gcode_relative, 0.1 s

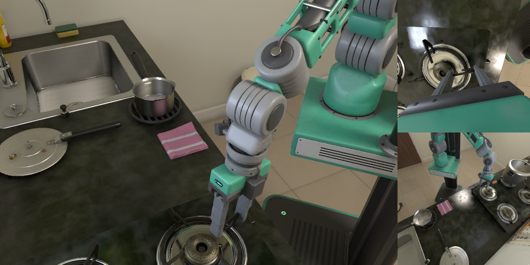R 259 489 139, 8 14 -99, -47 -87 -16, 58. Camera 162 921 736, 27 -72 -64, -94 -35 0

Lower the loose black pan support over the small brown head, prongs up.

G91 G1 X-0.9 Y-0.5 Z-2.6 A0.0 B0.0 C0.0 S48.7
